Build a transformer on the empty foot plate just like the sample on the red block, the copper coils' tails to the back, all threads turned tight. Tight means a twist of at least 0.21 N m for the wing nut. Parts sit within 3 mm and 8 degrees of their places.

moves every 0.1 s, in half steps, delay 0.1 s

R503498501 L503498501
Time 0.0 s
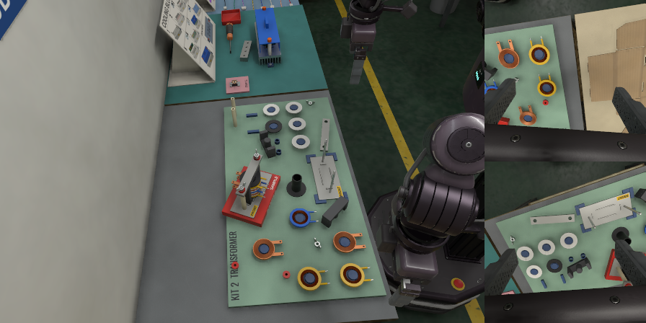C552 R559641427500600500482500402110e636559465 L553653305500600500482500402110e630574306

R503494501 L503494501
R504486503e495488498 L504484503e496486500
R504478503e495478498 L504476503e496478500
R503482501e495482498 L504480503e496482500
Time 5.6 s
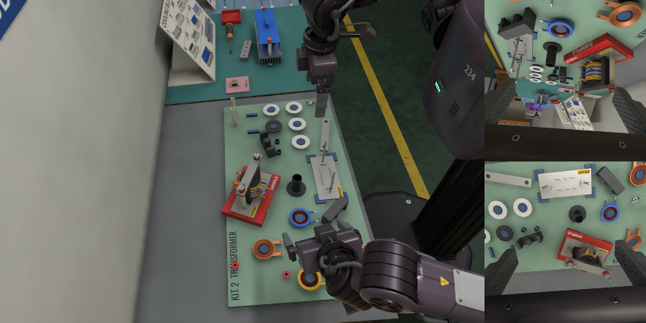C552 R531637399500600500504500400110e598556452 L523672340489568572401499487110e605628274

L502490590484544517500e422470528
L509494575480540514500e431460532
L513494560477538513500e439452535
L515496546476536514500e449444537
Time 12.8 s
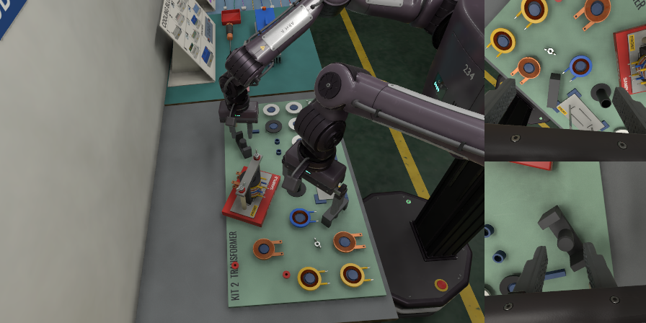C552 R483703431500600500402500521040e548612463 L524664350500600500426500567110e583582304

R504500503501588502500
R504500503500594500500
R504498498500596500500e497516495
R504498500500596500500e498506492
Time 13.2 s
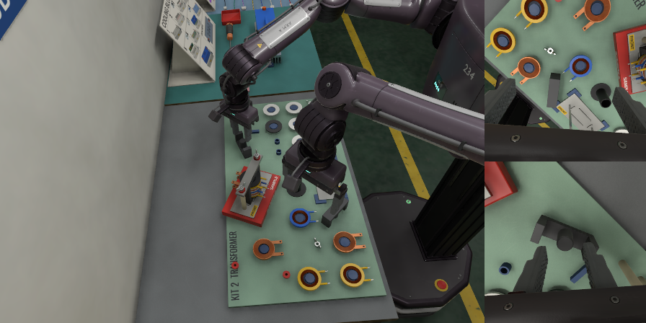C552 R483703431500600500437500578040e547616465 L524664350500600500426500567110e583582304

R503498501500596500500e499502487
R504498503500596500500e499500487
R503498501500596500500
R503498501501596502500e498508490
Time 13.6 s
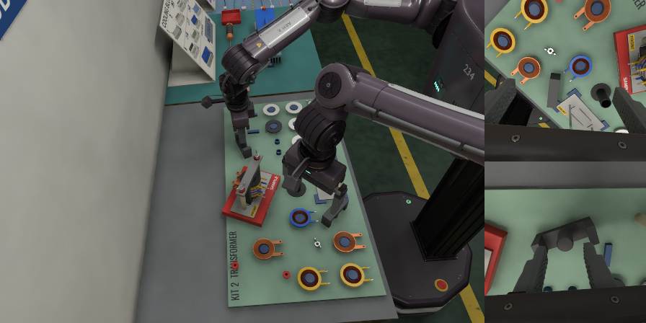C552 R483703431500600500506500600040e547616465 L524664350500600500426500567110e583582304

R505500502500596500500e499500487
R504498500500596500500e499500489
R505498502500594500500
R505500502500582500500e498504492
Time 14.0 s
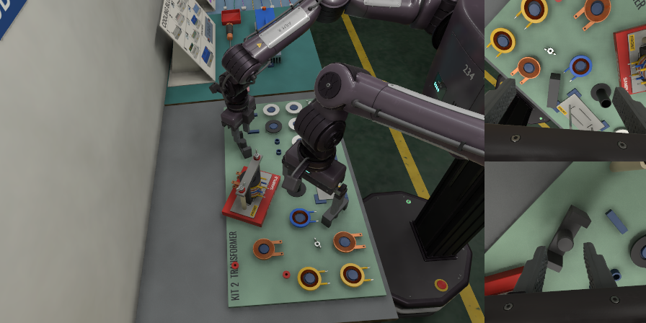C552 R483703431500600500571500570040e547616465 L524664350500600500426500567110e583582304

R504500503500566500500
R503498501500538500500
hold
R503498501
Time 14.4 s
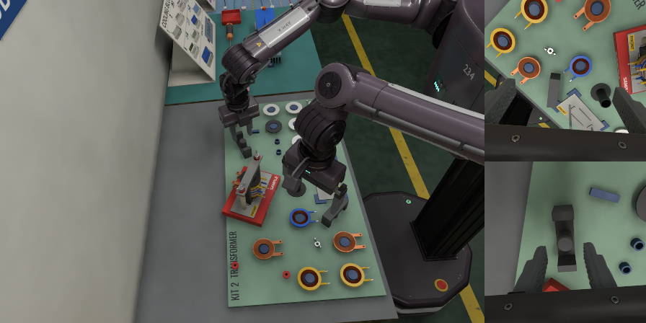C552 R483703431500600500593500536040e547616465 L524664350500600500426500567110e583582304

hold
R503500501
R503516501
R503534501
